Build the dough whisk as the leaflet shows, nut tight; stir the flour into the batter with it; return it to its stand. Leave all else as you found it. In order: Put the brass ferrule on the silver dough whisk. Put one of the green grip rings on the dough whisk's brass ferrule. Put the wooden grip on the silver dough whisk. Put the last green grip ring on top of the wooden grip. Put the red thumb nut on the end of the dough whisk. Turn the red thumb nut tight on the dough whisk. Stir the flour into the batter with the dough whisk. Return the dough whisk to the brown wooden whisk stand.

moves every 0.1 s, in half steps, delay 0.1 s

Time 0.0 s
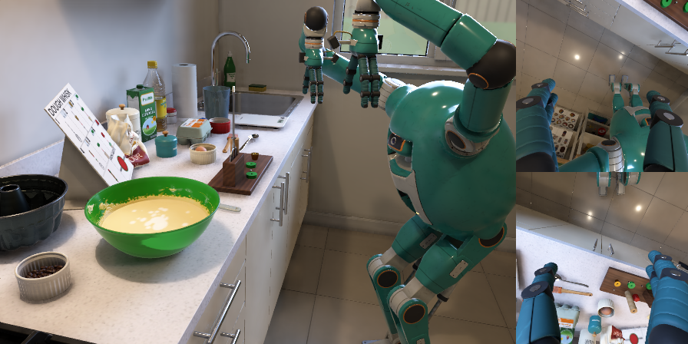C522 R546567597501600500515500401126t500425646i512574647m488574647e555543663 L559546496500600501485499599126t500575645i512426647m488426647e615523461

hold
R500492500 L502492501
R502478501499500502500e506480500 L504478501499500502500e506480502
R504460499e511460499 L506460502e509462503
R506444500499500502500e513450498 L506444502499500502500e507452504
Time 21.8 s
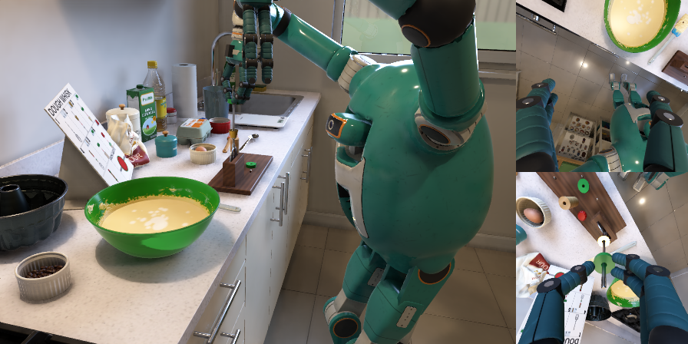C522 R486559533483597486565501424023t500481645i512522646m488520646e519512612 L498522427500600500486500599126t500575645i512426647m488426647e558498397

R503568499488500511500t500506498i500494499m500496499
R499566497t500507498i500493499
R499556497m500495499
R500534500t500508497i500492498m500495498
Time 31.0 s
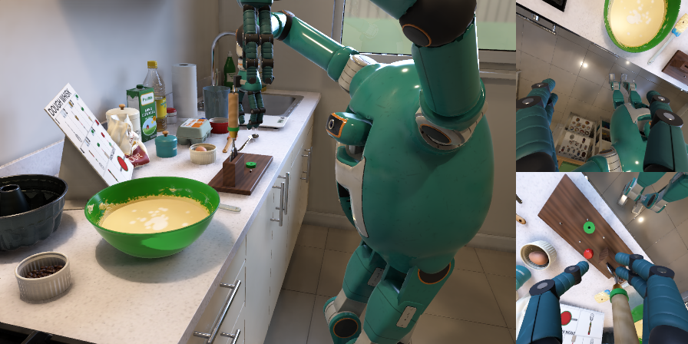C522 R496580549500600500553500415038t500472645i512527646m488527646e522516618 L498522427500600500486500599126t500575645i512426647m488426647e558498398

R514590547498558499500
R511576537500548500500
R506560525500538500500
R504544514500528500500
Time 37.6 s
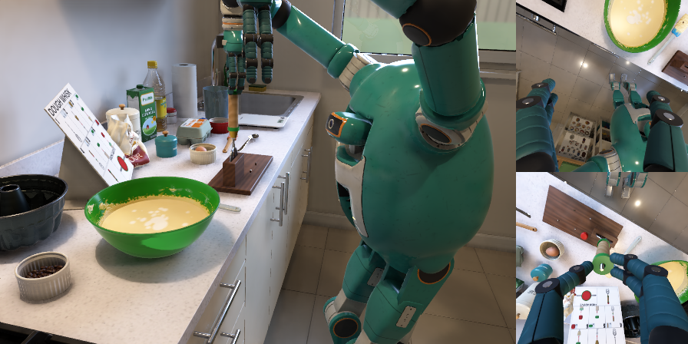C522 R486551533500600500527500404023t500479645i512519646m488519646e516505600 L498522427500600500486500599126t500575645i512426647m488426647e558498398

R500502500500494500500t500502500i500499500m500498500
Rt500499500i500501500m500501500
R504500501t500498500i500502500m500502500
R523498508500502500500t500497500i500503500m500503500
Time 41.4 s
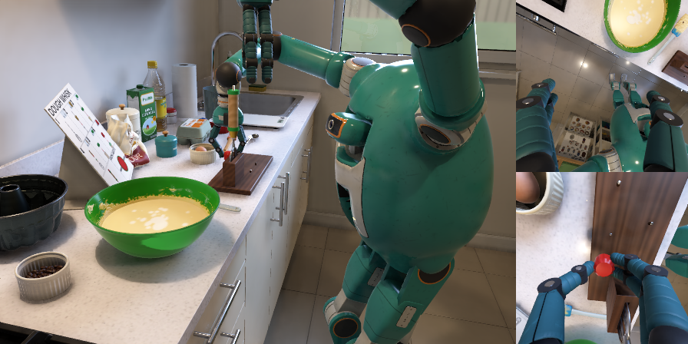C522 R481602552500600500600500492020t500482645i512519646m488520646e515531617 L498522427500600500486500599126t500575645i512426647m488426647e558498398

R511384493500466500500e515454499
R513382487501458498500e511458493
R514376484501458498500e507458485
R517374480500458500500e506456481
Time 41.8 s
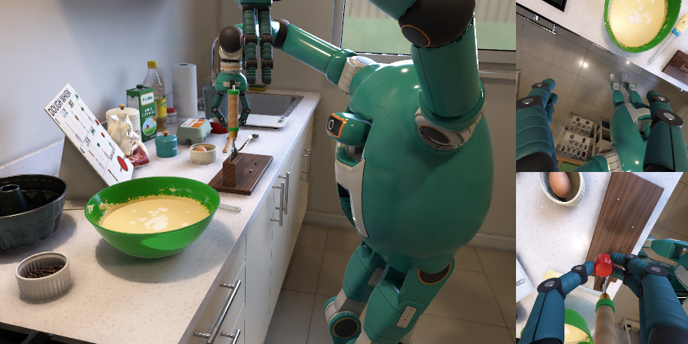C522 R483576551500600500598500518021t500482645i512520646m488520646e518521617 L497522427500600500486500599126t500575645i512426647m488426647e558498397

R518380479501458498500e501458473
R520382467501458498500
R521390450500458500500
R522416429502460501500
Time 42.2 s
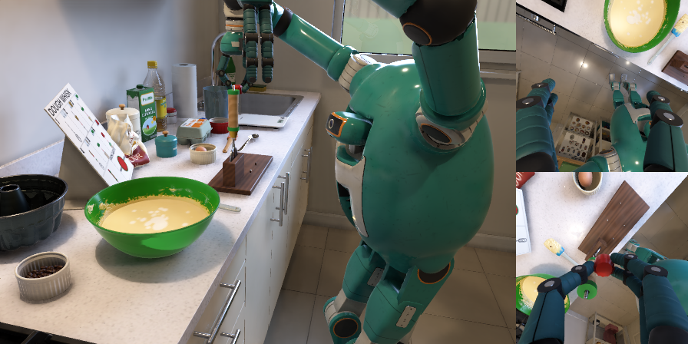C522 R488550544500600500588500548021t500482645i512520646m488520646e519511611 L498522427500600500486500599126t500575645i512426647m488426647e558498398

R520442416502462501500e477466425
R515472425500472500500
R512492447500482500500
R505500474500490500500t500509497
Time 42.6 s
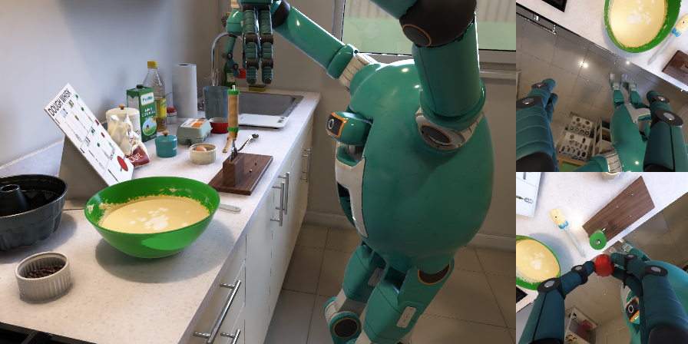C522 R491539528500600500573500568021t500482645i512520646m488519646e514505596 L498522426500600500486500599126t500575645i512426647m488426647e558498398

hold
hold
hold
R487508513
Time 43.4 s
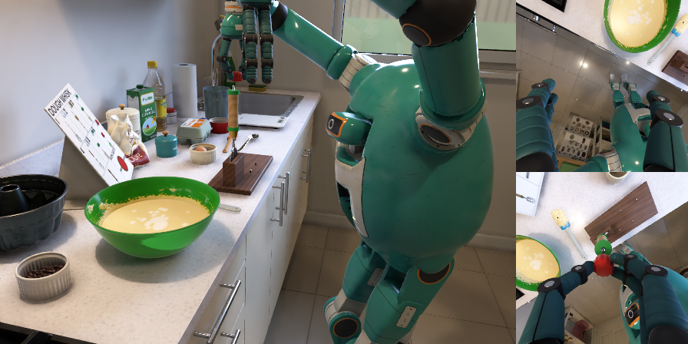C522 R486542532500600500571500570021t500482645i512519646m488519646e513507596 L497522427500600500486500599126t500575645i512426647m488426647e558498398

R497518503
R501522498
R500524500500508500500e502502507
R500518500500546500500e506494506
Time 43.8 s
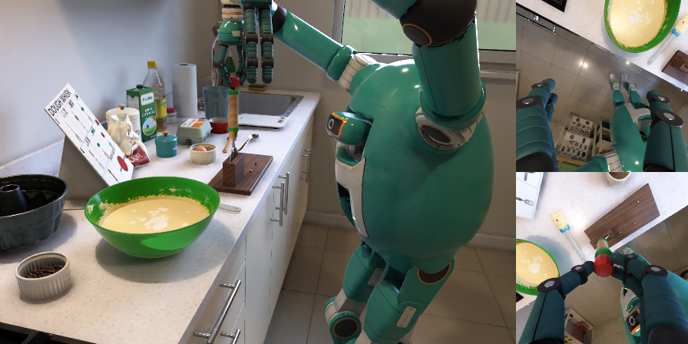C522 R485546532500600500572500570020t500482645i512519646m488519646e512509598 L498522427500600500486500599126t500575645i512426647m488426647e558498398

R498516499500588500500e508488503
R498514499498610499500t500512496i500492498m500492498e508486501
R500502500498614499500e512482502
R504500499498612499500i500491497
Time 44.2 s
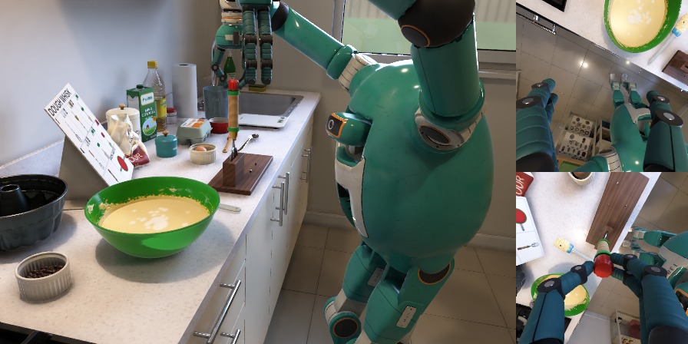C522 R485548532500600500599500512020t500481645i512519646m488519646e514507599 L497522427500600500486500599126t500575645i512426647m488426647e558498397

R504502499500612500500
R504500501500612500500e516478501
R503502503499612502500
R503502503499612502500e516478501
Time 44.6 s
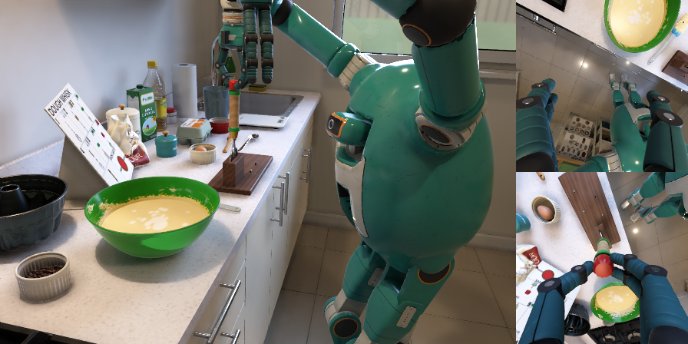C522 R486548533500600500575500434020t500481645i512519646m488519646e517503599 L498522427500600500486500599126t500575645i512426647m488426647e558498398

R504500501498612499500
R504500501498612499500e517478499
R504500501498612499500
R504502499499612502500t500510496i500492497m500492498
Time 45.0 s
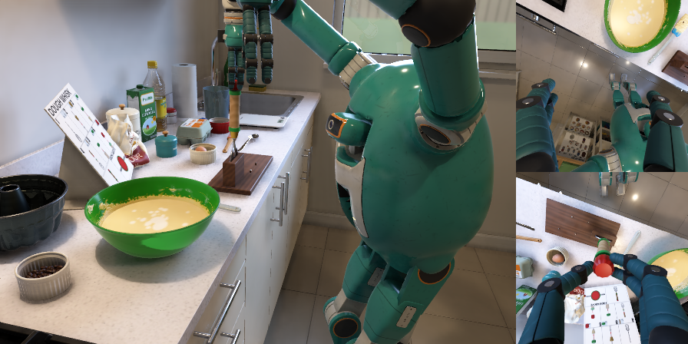C522 R487548533500600500501500400020t500481645i512519646m488519646e520498599 L497522427500600500486500599126t500575645i512426647m488426647e558498397

R504502499500612500500e516478495
R505500497498612499500
R503500497497614501500
R503502497497612501500e516476491
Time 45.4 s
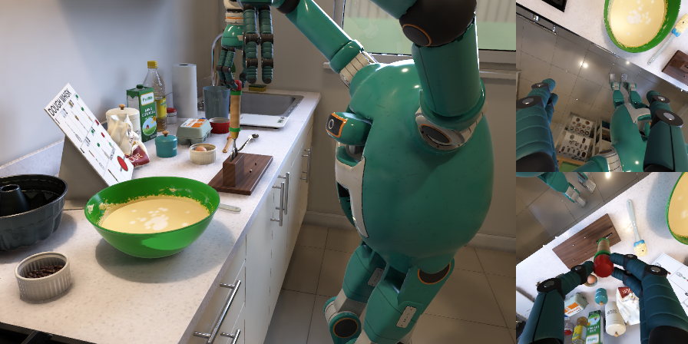C522 R488548532500600500426500433020t500481645i512519646m488519646e524494598 L498522427500600500486500599126t500575645i512426647m488426647e558498398

R503502497498612499500t500511496i500491497
R502500494498612499500e515476486
R499500496500612500500
R497500495499612502500e519474481 Le503498499
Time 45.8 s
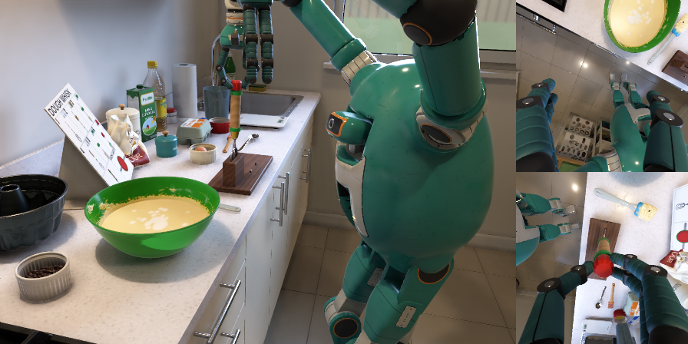C522 R488548532500600500401500511020t500481645i512519646m488519646e527489595 L498522427500600500486500599126t500575645i512426647m488426647e558498398

R497502495497612501500
R497500497497612501500e505492491
R496500499497612501500e496504501
R496502499498612499500
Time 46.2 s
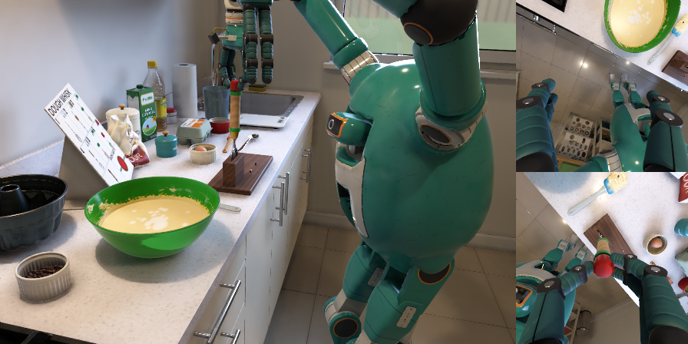C522 R488548531500600500442500581020t500482645i512519646m488519646e530485592 L498522427500600500486500599126t500575645i512426647m488426647e558498398

R496500499498604499500e499500497
R498500499499566502500
hold
R500500500500504500500
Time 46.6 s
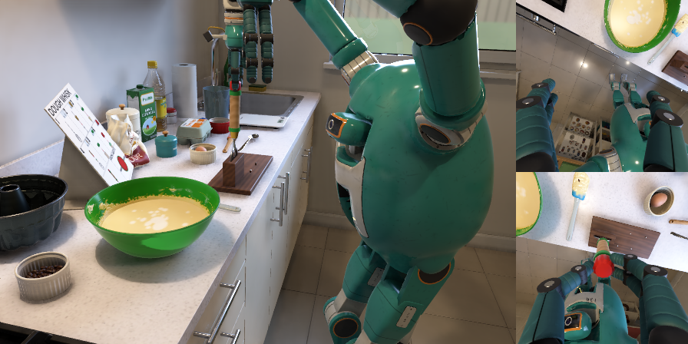C522 R487548531500600500499500600020t500482645i512519646m488519646e530485592 L498522427500600500486500599126t500575645i512426647m488426647e558498398

hold
Rt500508497i500493497m500494498
R500502500500496500500t500503499i500498499m500498499
R500504500500494500500t500499500i500501500m500501500
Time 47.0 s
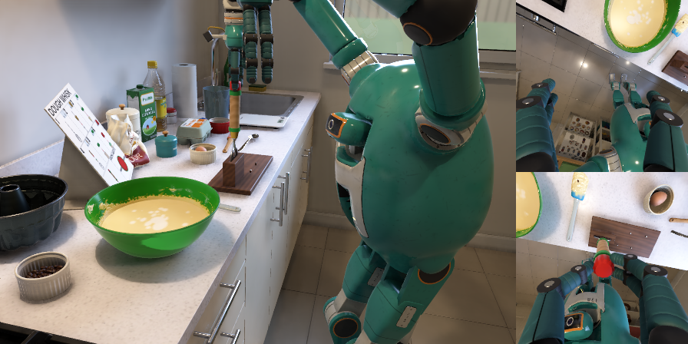C522 R487548531500600500499500600021t500481645i512519646m488519646e530485592 L498522427500600500486500599126t500575645i512426647m488426647e558498398

Rt500498500i500502500m500502500
R500502500502492501500t500497500i500503500m500503500
R499500502502456501500t500496500i500504500m500504500
R501498503500416500500t500494500i500505500m500505500
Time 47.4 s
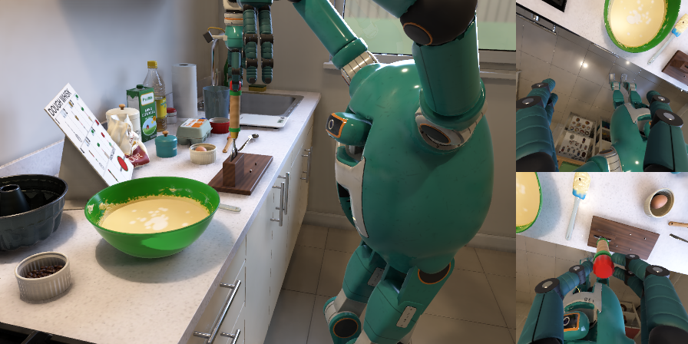C522 R487548531500600500490500600026t500479645i512522646m488522646e529485592 L498522427500600500486500599126t500575645i512426647m488426647e558498398

R501498503501396498500i500503500
R501498503503390499500e484520511
R501498503502388501500
R501498503500386500500m500500501e487520513
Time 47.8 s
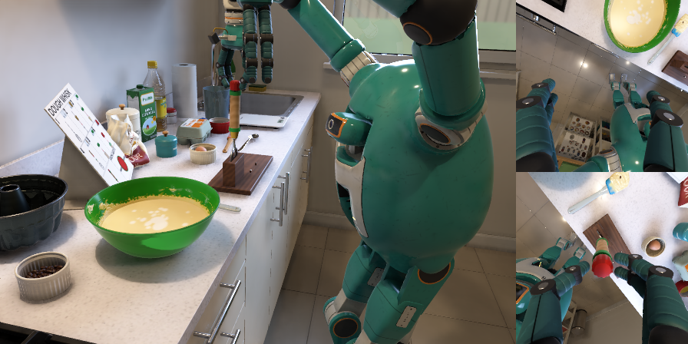C522 R487548531500600500423500564035t500473645i512525646m488526646e526490595 L498522427500600500486500599126t500575645i512426647m488426647e558498398

R499502504501386498500
R499500502503388499500
R499498502502388501500e487518506
R499500502501388498500
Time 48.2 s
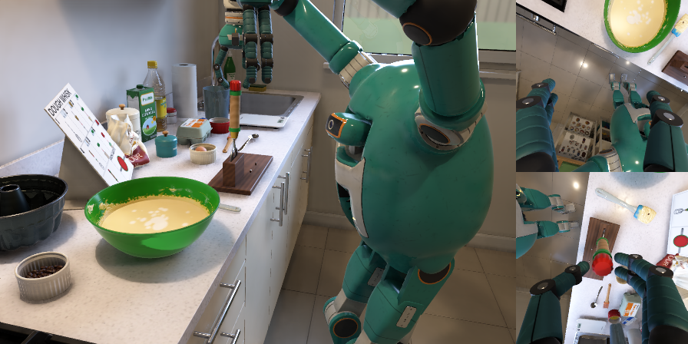C522 R487548532500600500401500484035t500473645i512525646m488526647e522495597 L497522427500600500486500599126t500575645i512426647m488426647e558498398

R499502502501388498500
R499502502503388499500e488518504
R497500501502388501500
R498500499500386500500
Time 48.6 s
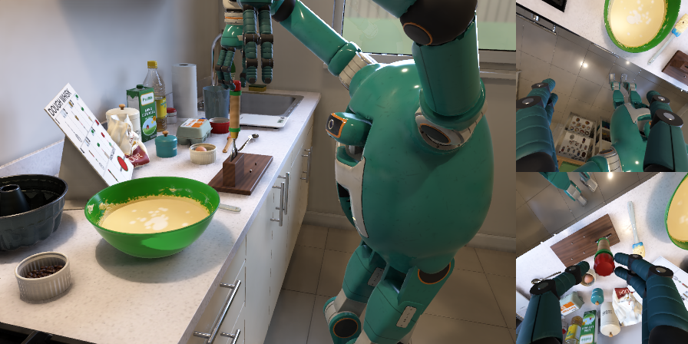C522 R487548532500600500446500416035t500473645i512525646m488526647e519499599 L497522427500600500486500599126t500575645i512426647m488426647e558498398

R498502499501388498500e487520502
R498500499503388499500
R498500499502388501500
R498502499502388501500e487518500
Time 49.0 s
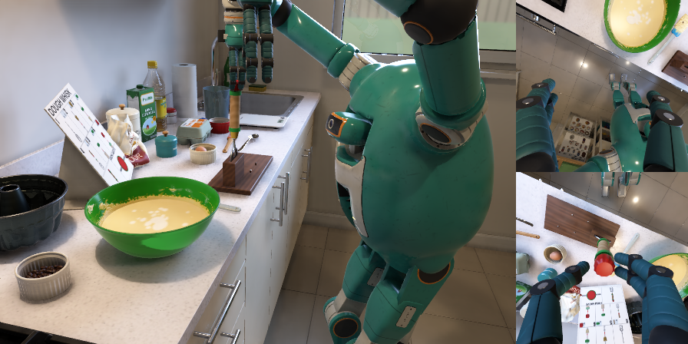C522 R487548532500600500528500404035t500473645i512525646m488526647e516504599 L498522427500600500486500599126t500575645i512426647m488426647e558497398

R499500497502386501500
R501500498503386499500
R501500498501388498500e489518496
R499500497501388498500
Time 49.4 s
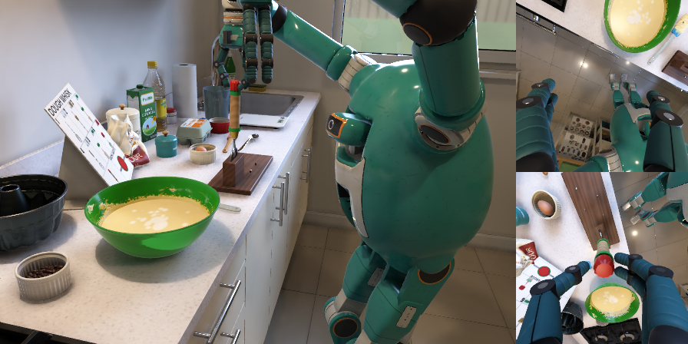C522 R487548532500600500591500458035t500473645i512525646m488526647e513508599 L498522427500600500486500599126t500575645i512426647m488426647e558498398

R499500497500388500500
R501504498502388501500e496504499
R501500498502386501500e502494501
R503498499500394500500
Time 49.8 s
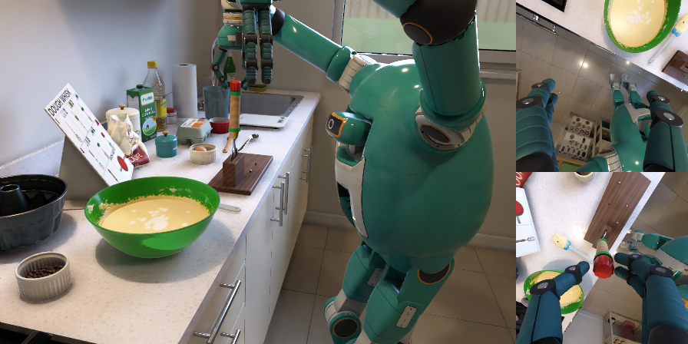C522 R486548532500600500592500539035t500473645i512525646m488526647e511511598 L497522427500600500486500599126t500575645i512426647m488426647e558497398

R503500499500434500500
R500500500
hold
hold
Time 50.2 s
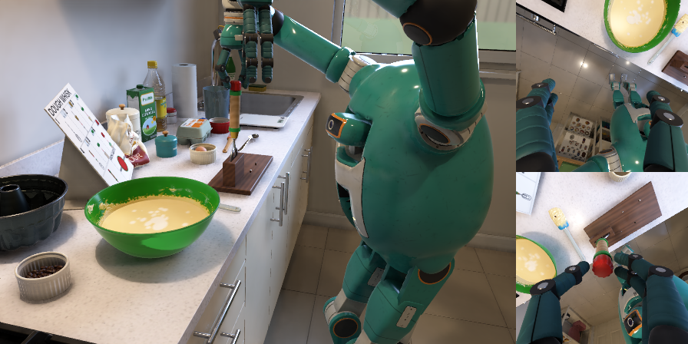C522 R487548531500600500569500572035t500473645i512525646m488526647e510512598 L498522427500600500486500599126t500575645i512426647m488426647e558498398

R500500500500500500500t500503501i500497501m500495500
Rt500504501i500496501
Rt500505500i500496500m500494500
Rt500506500i500494500m500495500
Rt500504499i500497499m500497499
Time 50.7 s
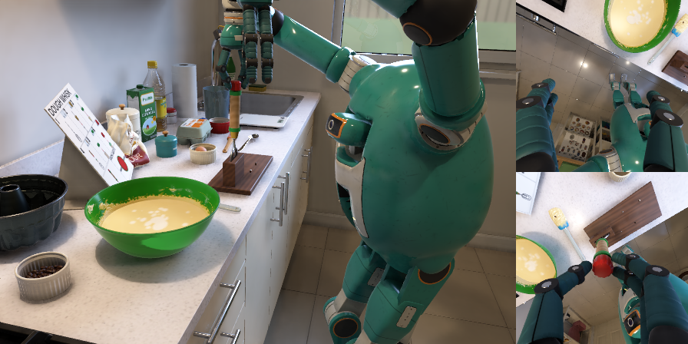C522 R487548531500600500569500572027t500477646i512522647m488521647e510512598 L498522427500600500486500599126t500575645i512426647m488426647e558498398

Rt500507497i500494498m500495498
Rt500511496i500492497m500491497
Rt500512495i500491497m500490497
Rt500512496m500490497
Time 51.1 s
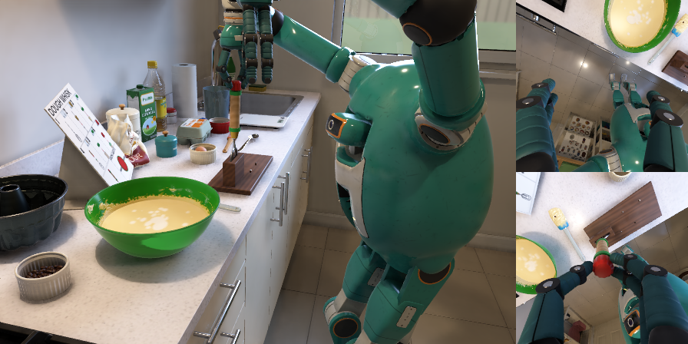C522 R487548531500600500569500572021t500480645i512519646m488519646e510513598 L497522427500600500486500599126t500575645i512426647m488426647e558498398

hold
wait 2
R500500500500508500500
R500500500500548500500e508486501
R499500502500590500500
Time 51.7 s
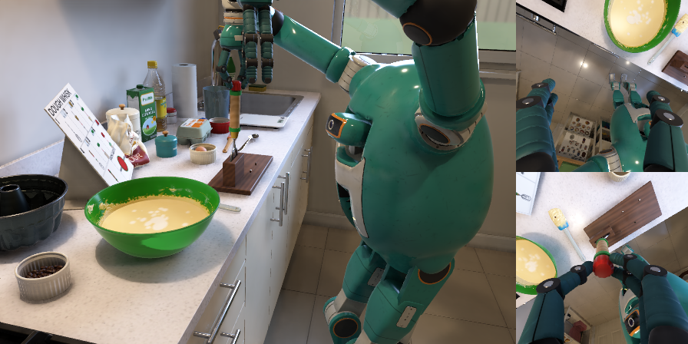C522 R487548531500600500571500571021t500481645i512518646m488519646e510512598 L498522427500600500486500599126t500575645i512426647m488426647e558498398

R499500502498608499500
R499500502498612499500e512480502
R499498502500614500500
R499500502499614502500
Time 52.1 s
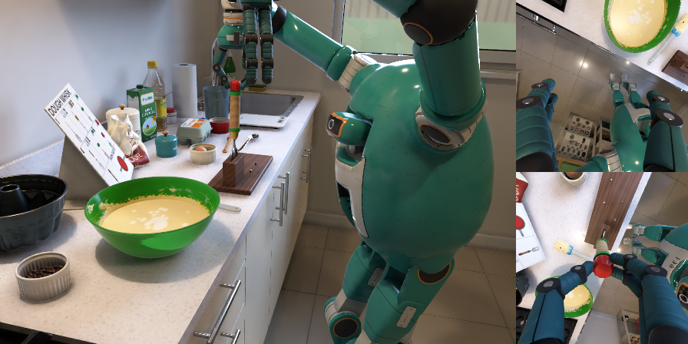C522 R487548532500600500600500504021t500481645i512518646m488519646e513508598 L497522427500600500486500599126t500575645i512426647m488426647e558498398

R501500503499614502500e515480505
R501498503497614501500
R501500503498612499500e515476499
R502500501498612499500
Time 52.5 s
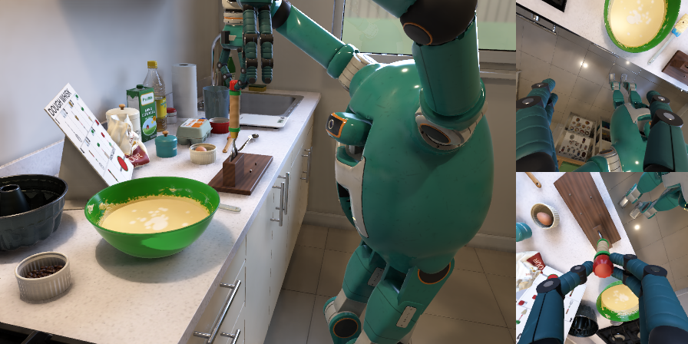C522 R487548532500600500568500427021t500481645i512518646m488519646e516504599 L498522427500600500486500599126t500575645i512426647m488426647e558498398

R502498501500614500500
R502500501499614502500e515480499
R502500501499614502500
R503500499498614499500e516478497
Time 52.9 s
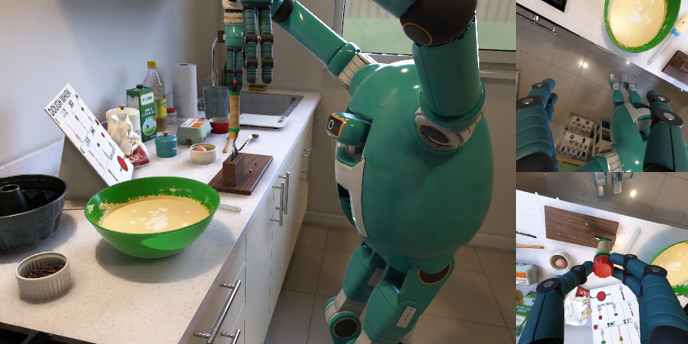C522 R487548532500600500490500400021t500481645i512518646m488519646e519500599 L497522427500600500486500599126t500575645i512426647m488426647e558498398

R501500498498614499500
R501498498500612500500
R501498498499612502500e515478492
R501500498497614501500e522472493
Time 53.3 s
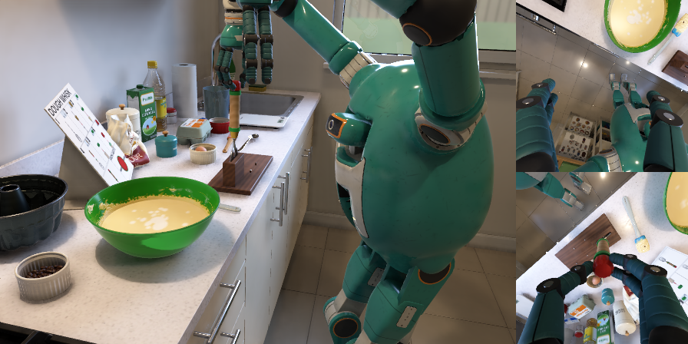C522 R487548532500600500419500442021t500481645i512518646m488519646e522496598 L497522427500600500486500599126t500575645i512426647m488426647e558498398

R503500499497614501500
R501500498500614500500
R499500497500612500500e515478488
R498498499498612499500 Le496504499
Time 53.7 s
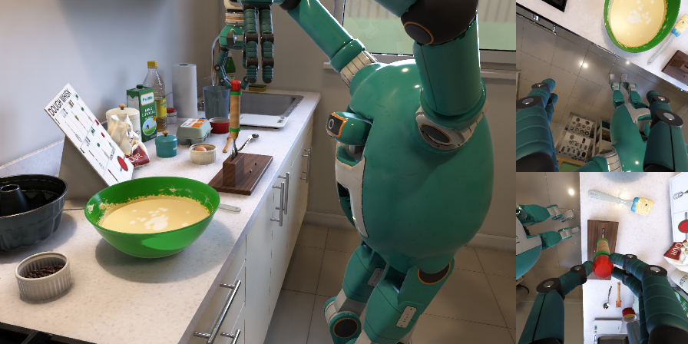C522 R488548532500600500403500523021t500481645i512518646m488519646e525491596 L498522427500600500486500599126t500575645i512426647m488426647e558497398

R500498500497614501500e522474486
R498500499499614502500
R499498497499614502500
R498504499498606499500e504494493
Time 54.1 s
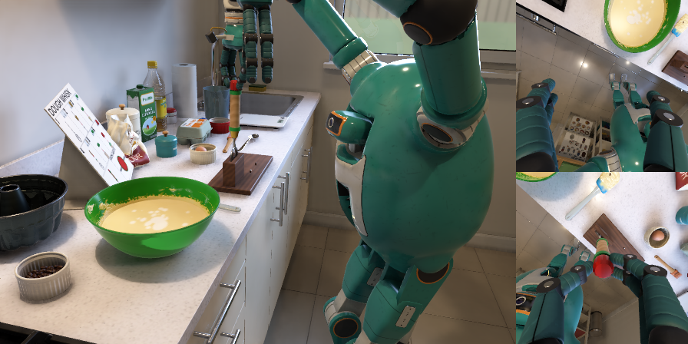C522 R487548531499600500453500588021t500481645i512518646m488519646e530485593 L498522427500600500486500599126t500575645i512426647m488426647e559497398

R498498499498566499500
R499500502500524500500
hold
hold
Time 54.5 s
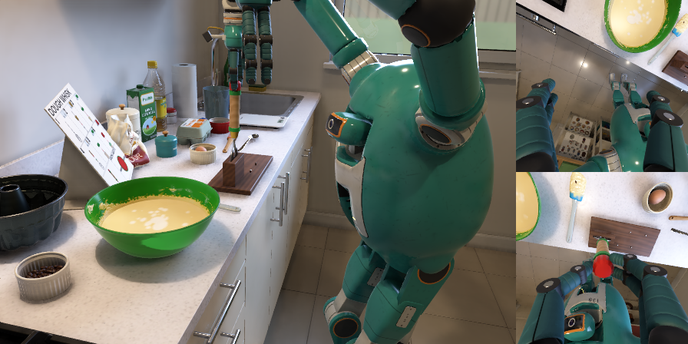C522 R487548531500600500503500600021t500481645i512518646m488519646e530484592 L497522427500600500486500599126t500575645i512426647m488426647e558498398

hold
hold
R500500500500496500500t500506498i500496499m500495498
R500500500500494500500t500499500i500499500m500499500
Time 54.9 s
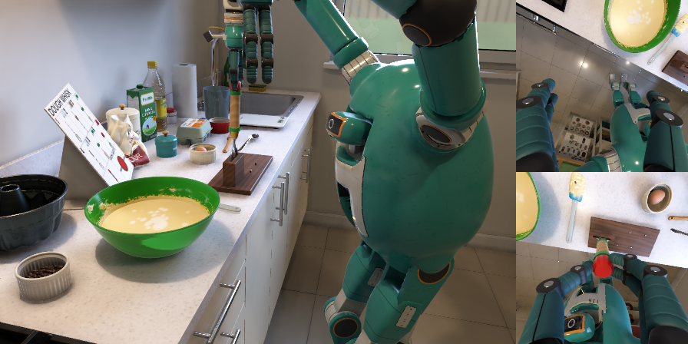C522 R487548531500600500502500600021t500481645i512518646m488519646e531484592 L498522427500600500486500599126t500575645i512426647m488426647e558498398

Rt500498500i500501500m500502500
R500502500500492500500t500498500i500503500m500503500
R502500501500456500500t500497500i500504500m500504500
R502498501503416499500t500495500i500506500m500505500
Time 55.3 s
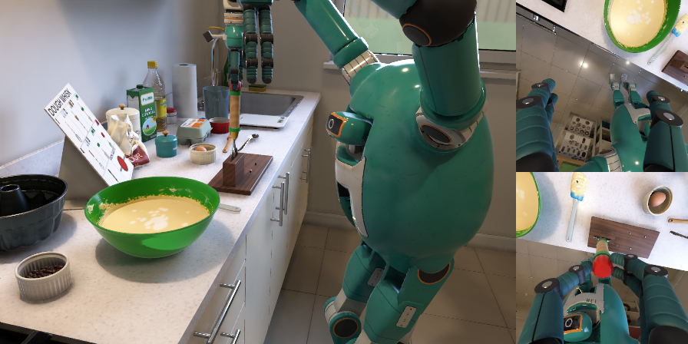C522 R487548531500600500498500600025t500478645i512520646m488521646e530485592 L498522427500600500486500599126t500575645i512426647m488426647e558498398

R502498501503394499500i500504500e484520511
R502500501500388500500i500503500
R502500501500388500500e484522516
R499498502500388500500m500501500
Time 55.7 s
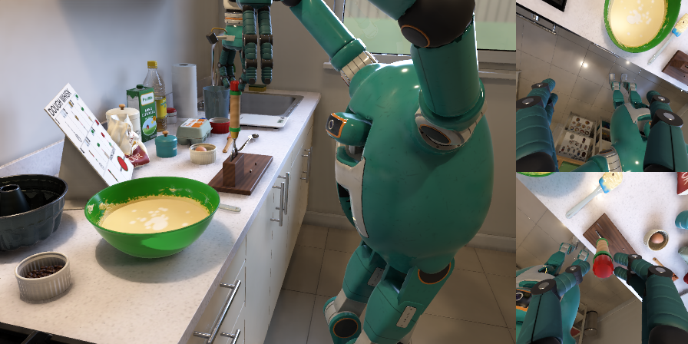C522 R487548531500600500432500573034t500474645i512525646m488525646e526489595 L497523427501600500486500599126t500575645i512426647m488426647e557498397

R499500502503388499500e485520508
R499504502503388499500
R500500500501386498500
R499500502500386500500e487520508
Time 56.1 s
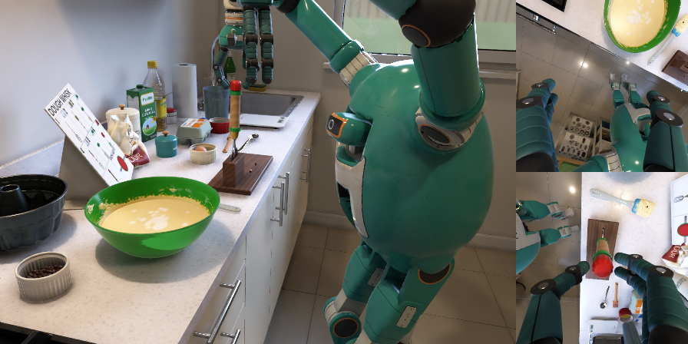C522 R487548532500600500400500498035t500473645i512526646m488526646e523494597 L498522427500600500486500599126t500575645i512426647m488426647e558498397

R499500502502388501500
R499500502502388501500
R499502502503386499500e486520504
R497500501503386499500
